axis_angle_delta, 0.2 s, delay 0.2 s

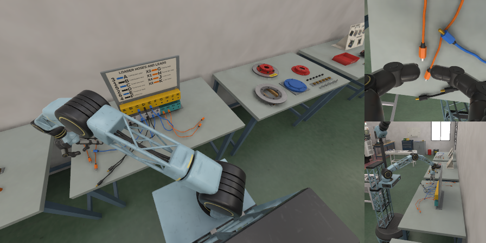R 640 594 93, -14 -9 -99, 23 -97 5, 14, tips 0 -20 158, 30 124 158, 0 18 160, -30 124 157. Base. Camera 9 172 914, 57 -25 -78, -41 -91 0

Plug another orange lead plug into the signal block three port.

position: 0.0 0.0 -0.9; rotation: 0.03 -0.03 -1.00 3.2; gripper: 1.8; thumb: 0.0 -0.1 0.0; index: 0.0 0.2 -0.2; middle: 0.0 0.2 0.0; ring: 0.0 0.0 0.0
base: 0.0 0.0 0.0
